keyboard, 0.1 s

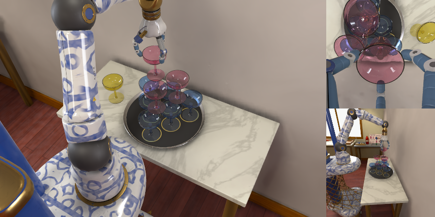R -54 705 888, 1 100 0, -52 1 85, 81, tips 0 -50 146, 43 24 147, -40 24 146. Base. Camera 1011, -2 75 66, 100 3 0

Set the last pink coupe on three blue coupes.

> a1 f15 x14
